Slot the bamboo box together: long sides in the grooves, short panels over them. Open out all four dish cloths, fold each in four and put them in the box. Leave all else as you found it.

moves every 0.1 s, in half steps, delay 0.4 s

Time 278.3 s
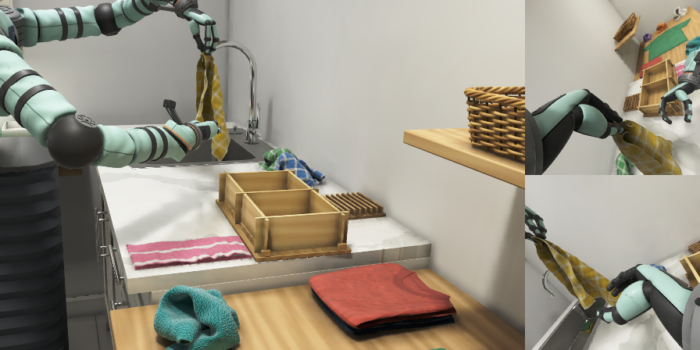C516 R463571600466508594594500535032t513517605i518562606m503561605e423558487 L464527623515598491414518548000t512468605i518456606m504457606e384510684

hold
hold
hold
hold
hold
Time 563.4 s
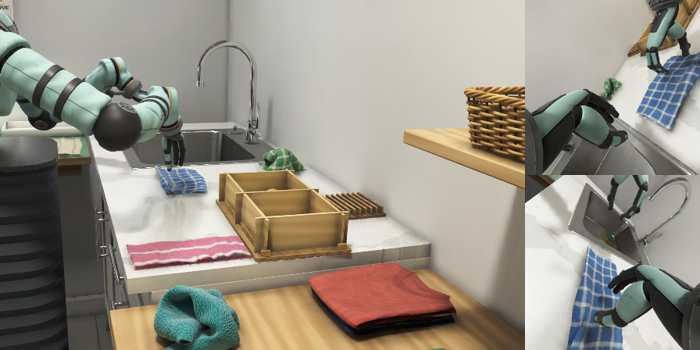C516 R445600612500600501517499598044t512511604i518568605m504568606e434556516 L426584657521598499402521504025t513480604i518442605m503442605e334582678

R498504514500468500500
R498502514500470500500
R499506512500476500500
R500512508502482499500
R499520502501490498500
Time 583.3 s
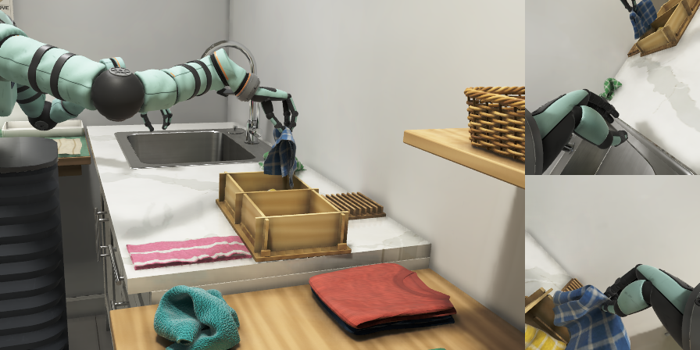C516 R518563571540592499588462527001t510529605i518541605m503543606e439538504 L426584656521598500402521504025t513480604i518442605m503442605e334583678

R534504512501498496500
R532506512502500494500
R531508509502500494500
R527508508
R517512505
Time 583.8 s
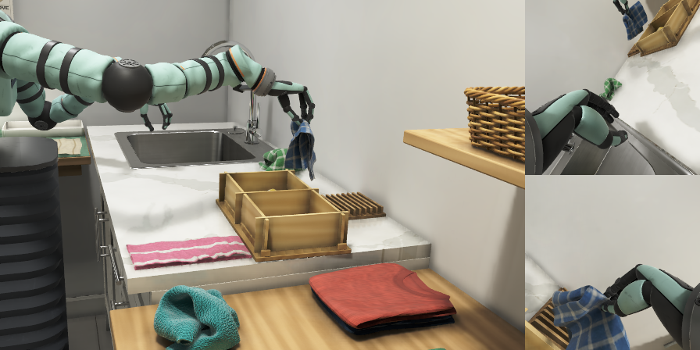C516 R528561574544590500586458528001t510529605i518541605m503543606e441536511 L426584656521598500402521504025t513480604i518442605m503442605e334583678

R506518502501500498500
R500522500
R498522499
R498522499
R496522499
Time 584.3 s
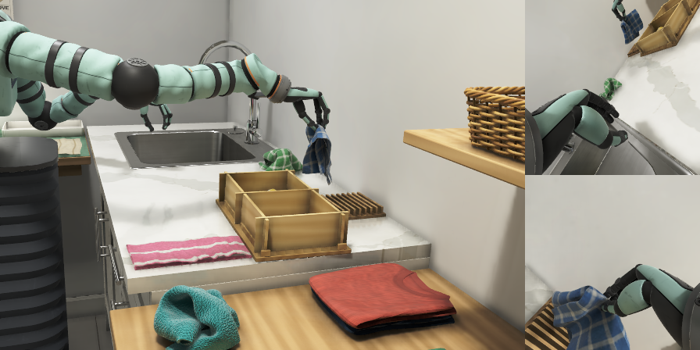C516 R536565576546589501585455527001t510529605i518541605m503543606e442537518 L426584656521598499402521504025t513480604i518442605m503442605e334583678

R496518499
R498512499
R498504499
hold
hold
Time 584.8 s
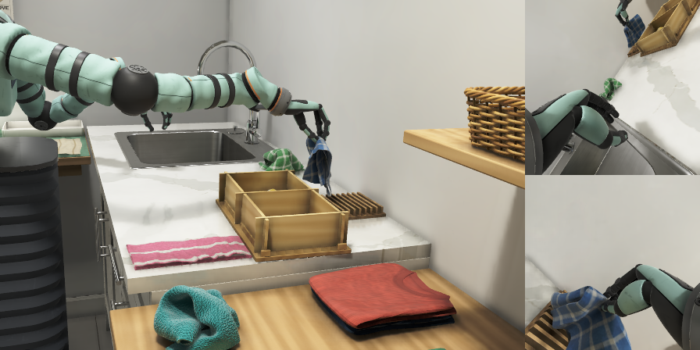C516 R536572577547588501585455528001t510529605i518541605m503543606e441540519 L426584656521598499402521504025t513480604i518442605m503442605e334583678

hold
hold
hold
hold
hold
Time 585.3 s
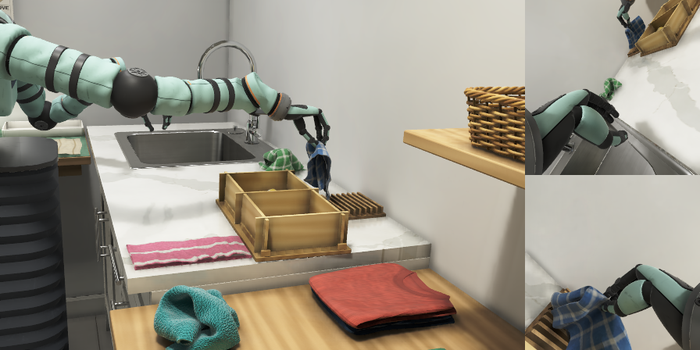C516 R536574577547589501585455527001t510529605i518541605m503543606e441541520 L426584656521598499402521504025t513480604i518442605m503442605e334583678

hold
R498494499501494498500
R499492498501488496500
R501488498501482496500
R501486498501476496500
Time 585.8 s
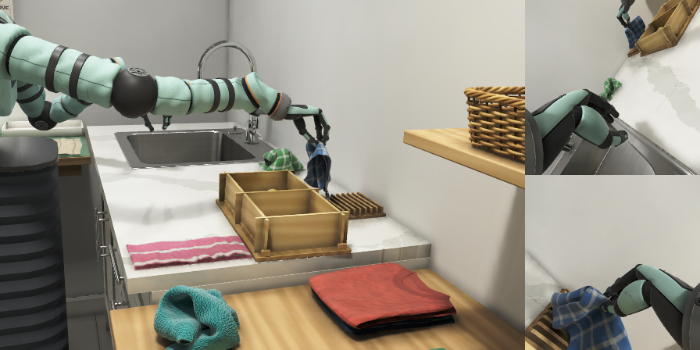C516 R536573577547588501585455527001t510529605i518541605m503543606e441541520 L426584656521598499402521504025t513480604i518442605m503442605e334583678

R501486498501474496500
R501490498503476497500
R501496498503484497500
R500502500501492498500
R498508499
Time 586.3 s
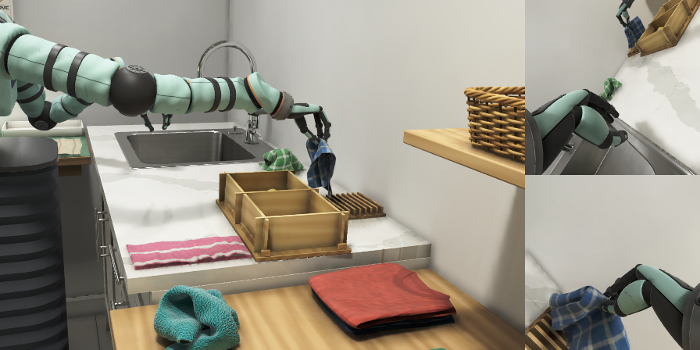C516 R537571577548587509578452540001t510529605i518541605m503543606e441538515 L426584656521598499402521504025t513480604i518442605m503442605e334583678

R496512499
R496514499
R496514499
R496512499
R496506499
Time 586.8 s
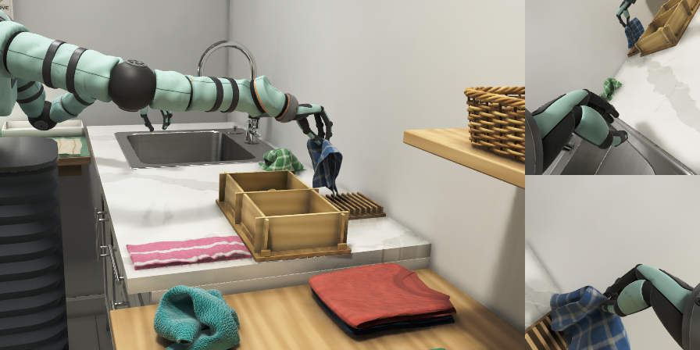C516 R538573577549586515573451548001t510529605i518541605m503543606e441537515 L426584656521598499402521504025t513480604i518442605m503442605e334583678

R498500499
R498498499
hold
hold
hold
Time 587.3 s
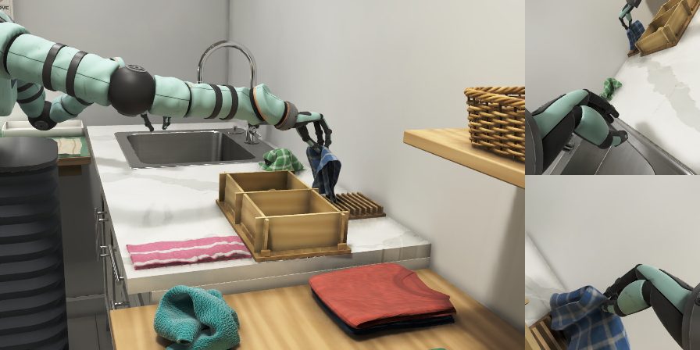C516 R538576577549586515573451548001t510529605i518541605m503543606e441539516 L426584656521598499402521504025t513480604i518442605m503442605e334583678

hold
hold
hold
hold
R490500499500502500500
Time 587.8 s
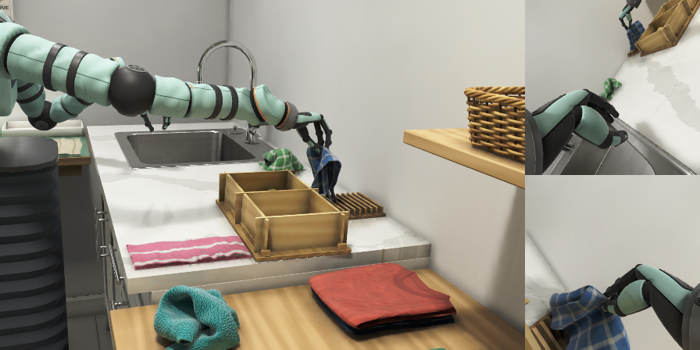C516 R538577577549586515573451548001t510529605i518541605m503543606e441539516 L426584656521598499402521504025t513480604i518442605m503442605e334583678

R484502497500504500500
R481504494499508502500
R477506493499510504500
R475506493499510504500
R475506493498512501500
R473508492498512501500e493514488
R471506492499510502500
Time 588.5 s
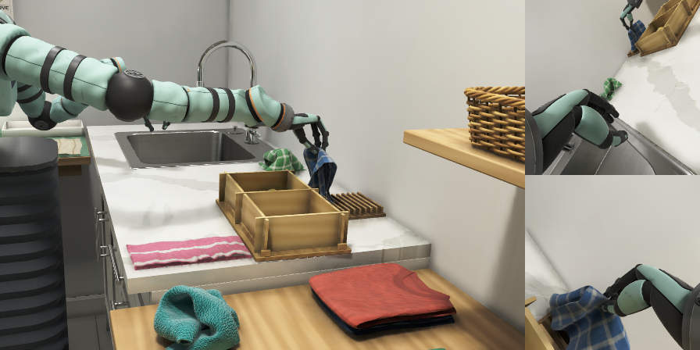C516 R535578576548587513575452544001t510529605i518541605m503543606e440543513 L426584656521598499402521504025t513480604i518442605m503442605e334583678

R471506492499508504500
R471506492499508504500
R472508490499510502500
R471506492499508502500
R471506492499506502500
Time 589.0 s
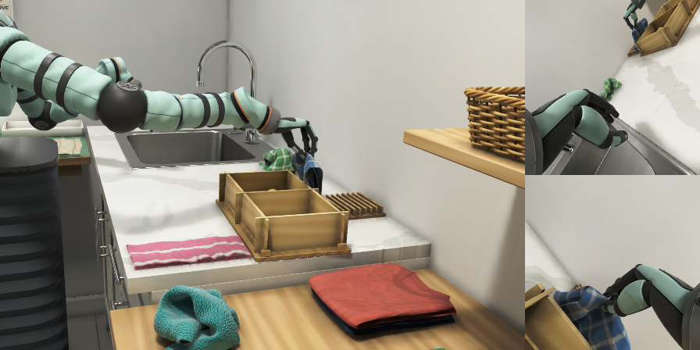C516 R528581574547588507581454537001t510529605i518541605m503543606e437547508 L426584656521598499402521504025t513480604i518442605m503442605e334583678

R470508489499504502500
R469506491499504502500
R471506492
R471506492500502500500
R472506490500502500500
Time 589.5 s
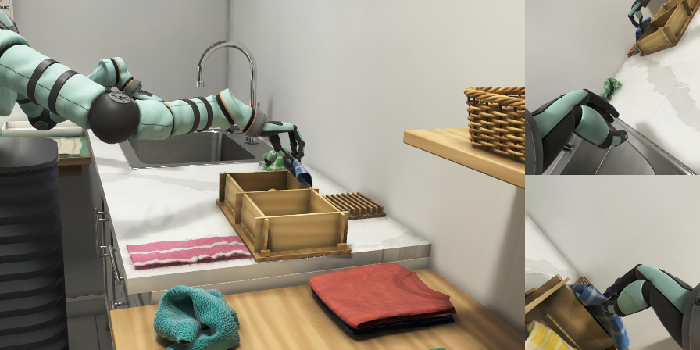C516 R520583572545589503584456531001t510529605i518541605m503543606e434552504 L426584656521598499402521504025t513480604i518442605m503442605e334583678

R470506489499502502500
R469506491499502502500
R471506492500504500500
R473506492e491506489
R477506493499502502500
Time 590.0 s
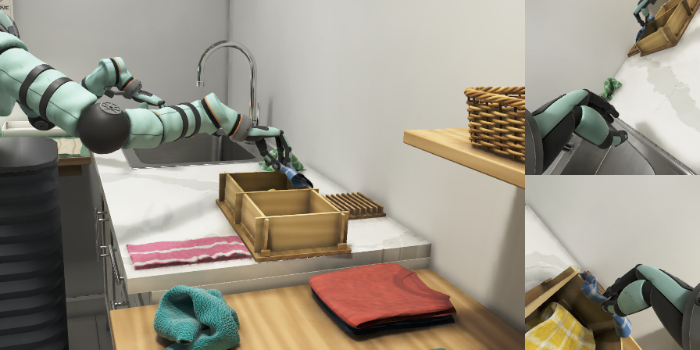C516 R513586569545589502585457530001t510529605i518541605m503543606e431555499 L426584656521598499402521504025t513480604i518442605m503442605e334583678

R483502493
R491500495
hold
hold
hold
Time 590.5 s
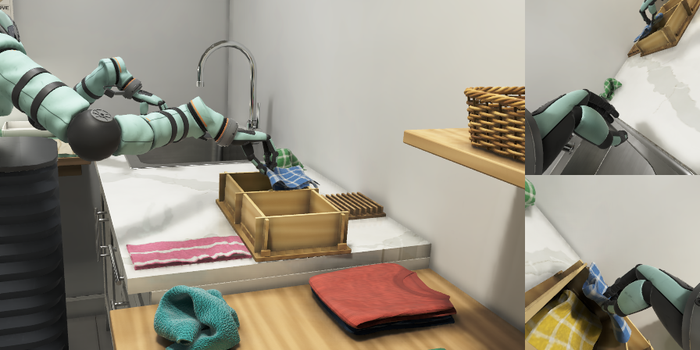C516 R506588567544590500586458528001t510529605i518541605m503543606e428557496 L426584656521598499402521504025t513480604i518442605m503442605e334582678

hold
hold
hold
hold
hold
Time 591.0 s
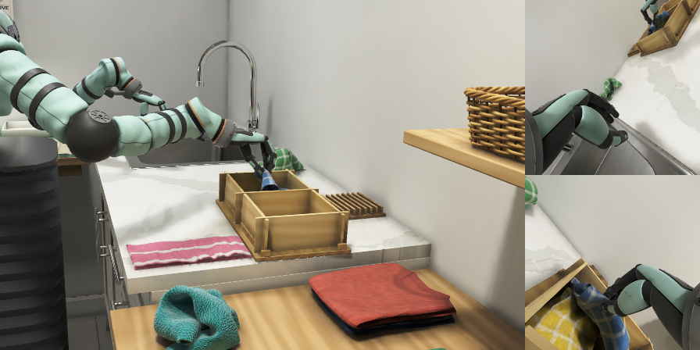C516 R505589567544590500586458528001t510529605i518541605m503543606e428557496 L426584656521598499402521504025t513480604i518442605m503442605e334582678

R494500498
R490502497
R487504496499500502500
R483508495
R481508494499502502500
R481508492499502504500
R485510495498500506500
R487510496497500510500
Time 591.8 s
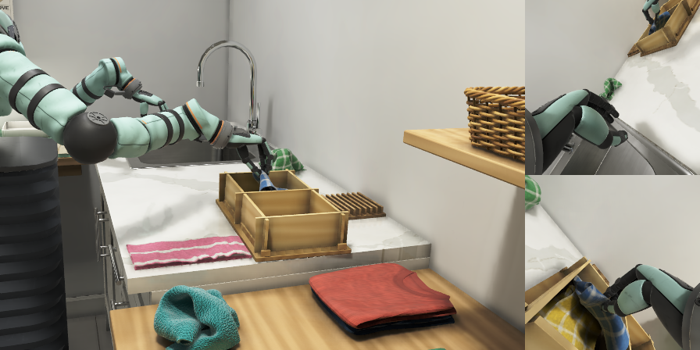C516 R503590566543590500587459528001t510529605i518541605m503543606e427558494 L426584656521598499402521504025t513480604i518442605m503442605e334582678

R488508497498502514500
R491508495499502518500
R493508496498502520500
R494506498496502520500
R494508498496502522500
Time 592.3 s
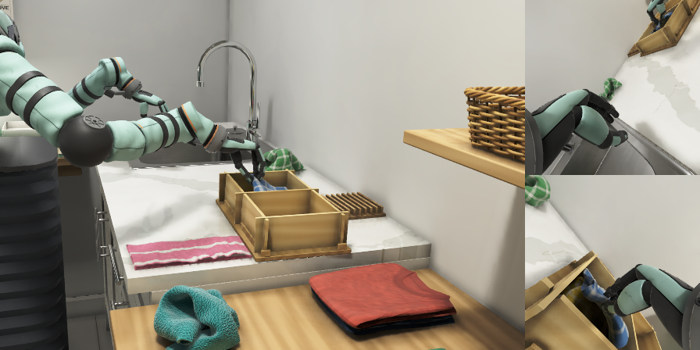C516 R499594565536593498590466527001t510529605i518541605m503543606e426559494 L426584656521598499402521504025t513480604i518442605m503442605e334582678

R494508498498502522500
R497508497498502520500
R499508498496502520500
R500506500496502520500
R498508499496502520500
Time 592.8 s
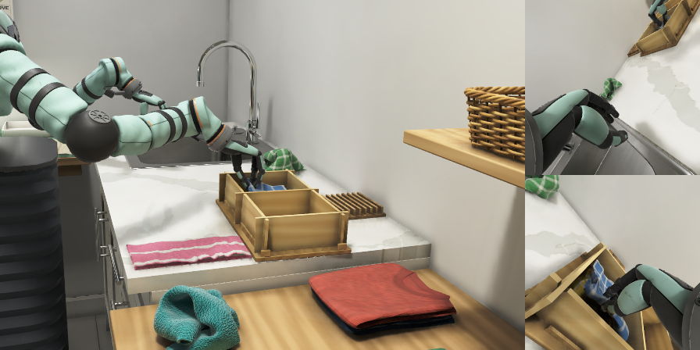C516 R497597564516599496595486526001t510529605i518541605m503543606e428557496 L426584656521598499402521504025t513480604i518442605m503442605e334582678

R498506499495500515500e513488514
R499502498497500512500
hold
R498496499
R498498499
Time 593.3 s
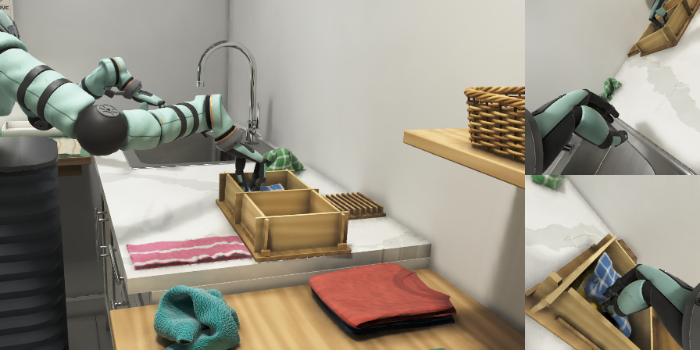C516 R497600564498600492597504525001t510529605i518541605m503543606e432554500 L426584656521598499402521504025t513480604i518442605m503442605e334583678

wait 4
R498498499
hold
hold
hold
Rt504516494i499493497m501495497
Rt503509497i499501499m501501498
